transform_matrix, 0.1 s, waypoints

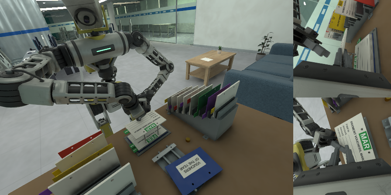R 359 14 148, -30 43 -85, 92 -9 -38, 19. L 340 9 92, 70 -71 0, 0 0 -100, 4. Base. Camera 795 -216 544, -71 45 -54, 59 80 -11
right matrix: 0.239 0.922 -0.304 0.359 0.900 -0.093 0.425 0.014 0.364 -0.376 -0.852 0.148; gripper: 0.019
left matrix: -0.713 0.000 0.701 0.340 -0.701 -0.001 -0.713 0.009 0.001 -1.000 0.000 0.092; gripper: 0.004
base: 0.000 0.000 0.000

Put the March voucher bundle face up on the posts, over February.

right matrix: 0.237 0.919 -0.315 0.359 0.905 -0.091 0.415 0.013 0.353 -0.383 -0.853 0.149
left matrix: -0.720 0.007 0.694 0.340 -0.694 -0.002 -0.720 0.009 -0.004 -1.000 0.006 0.078; gripper: 0.000
